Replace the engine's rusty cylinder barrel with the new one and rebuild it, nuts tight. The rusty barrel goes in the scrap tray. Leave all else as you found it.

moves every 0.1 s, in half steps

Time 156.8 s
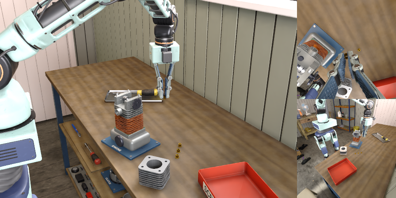C524 R511622528499600499600501509009e480514456

R541580492501584499500e517540522
R541582492499584499500e515542525
R541580492499584499500e513544527
R542580494501582499500
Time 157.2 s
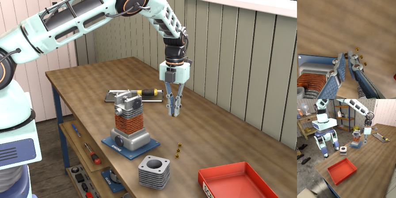C524 R520640527499600499585500448009e483524461

R537580494501574499500
R531580494500562500500
R521576495499546499500
R514568497500528497500
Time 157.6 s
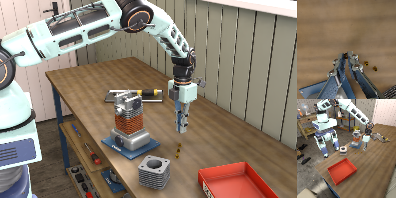C524 R526657526499600499557500417009e485535467

R506554500501512499500
R501540501
R500522500500500500500
R500510500500500500511
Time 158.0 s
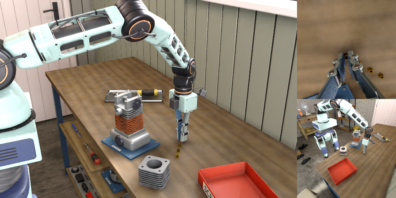C524 R527664526500600500554500416009e486542469

R500504500
hold
hold
hold
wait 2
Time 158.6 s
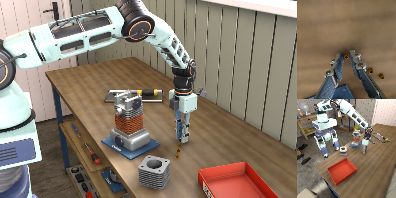C524 R527665526499600500554500416020e486542469

R500488500
R499474499500498500504
R496450499500492500500
R493428502500484500512e494452480
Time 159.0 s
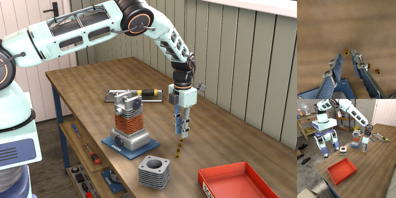C524 R526657526500600500557500418026e486537468

R490408502500476500500e490440476
R487398499500468500511e487434473
R484394499500464500500e484436471
R483396500500464500511e483442472
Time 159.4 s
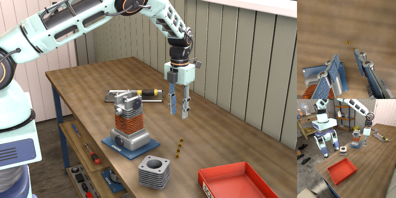C524 R523635526501600500575500434043e483523462

R483396500499464501500
R482396499499462501514
R472408498499456501500
R456424499500450500523
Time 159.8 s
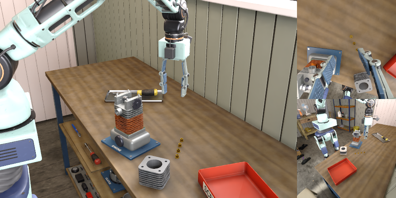C524 R518614525501600500592499461063e478511456

R436450500500440500500
R418470498499430501530e484468471
R405486497499422501500
R398496496499420501527
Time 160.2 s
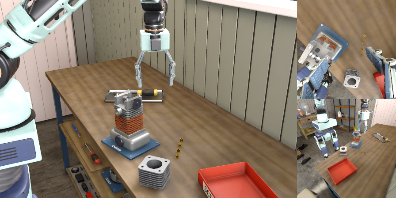C524 R499608525501600500599499514098e473503450

R395502496500420500500
R401506499501424501521
R421512498500440503500e500500492
R443516498499458501500e506508497
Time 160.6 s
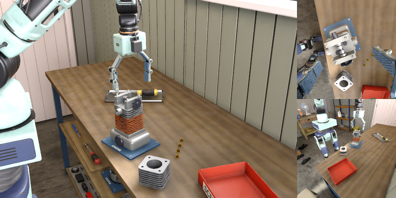C524 R480610524501600500580499561123e470499447

R470516499499476501500e507508501
R486514500500490503500
hold
hold
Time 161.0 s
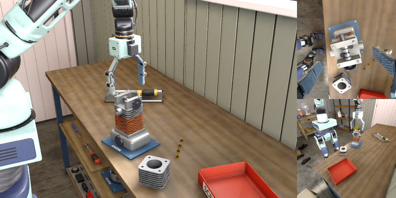C524 R477612524500600500574500567123e471500447

hold
R500508500
R500520500
R500538500
